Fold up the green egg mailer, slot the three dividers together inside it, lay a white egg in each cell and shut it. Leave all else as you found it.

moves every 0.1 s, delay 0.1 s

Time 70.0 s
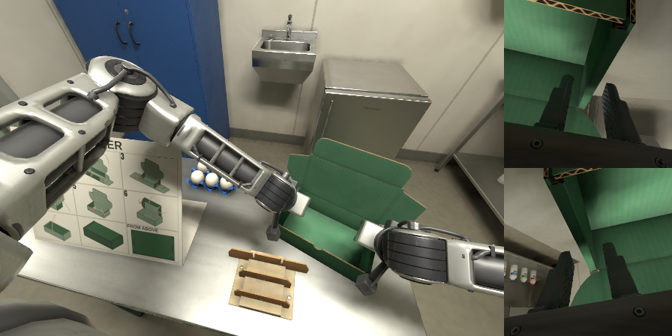C545 R574611305529583548414501551032e620544250 L529613336533581549417500555032e452529322 E516545

R488493496496486500500 L489485495496505504500
R486498497497483499500 L485490494497508505500
R485499496497482498500 L482494494498510506500
R485499496497482498500 L480497494498511506500
R486500497497482499500 L480497494497511506500e480492498
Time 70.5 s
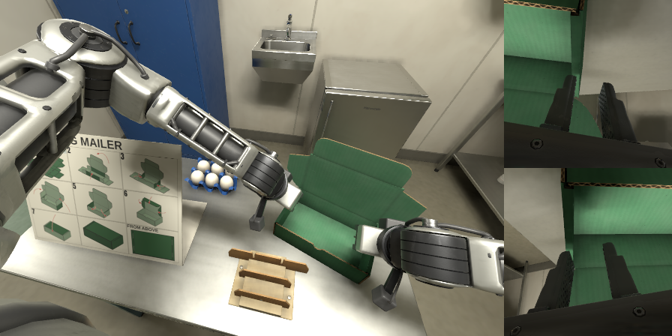C545 R566608303516585549403505522032e622540249 L521608333531586539426496568026e444520321 E516545

R485500496496482499500 L480497493497511506500e480495497
R485499496496482499500e500491503 L481497493498511506500e482494497
R485499496497483499500 L480497494498512506500e480495496
R486499496497483499500 L480497494498512506500e478499496
R485500496496482499500 L480498493498511506500e478502496
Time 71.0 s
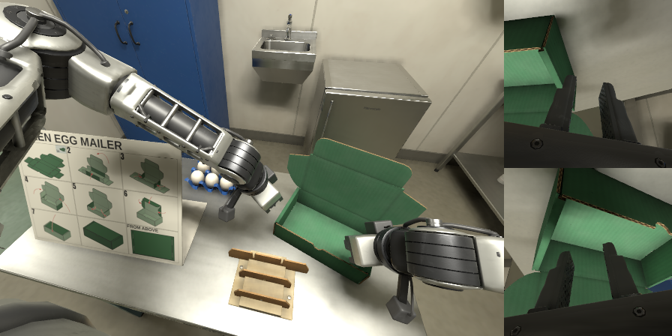C545 R558608300501589547401508488032e622537251 L509606329529591529444492582026e433517319 E516545

R485499497497482499500 L481497493497511506500e480499495
R486501496497483499494 L480497494497511506500e482497494
R486500496497483499500 L480497494498512506500e481499494
R485500496497482498500 L480497493498512506500e482500494
R485501496496482498500 L480498493498511506500e485500494
